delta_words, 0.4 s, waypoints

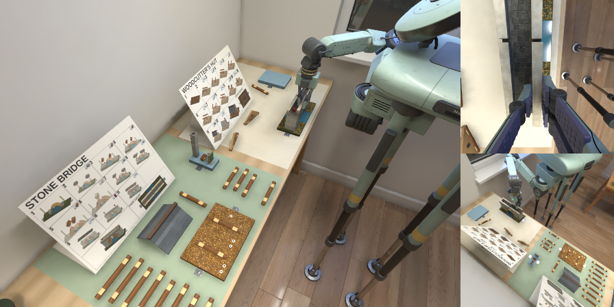R 317 751 1028, 0 100 0, 89 -1 -46, 12. Base. Camera 887, 0 72 69, 100 0 0

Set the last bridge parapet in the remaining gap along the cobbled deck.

R down 15 tipaway 0 close 12 B500500500
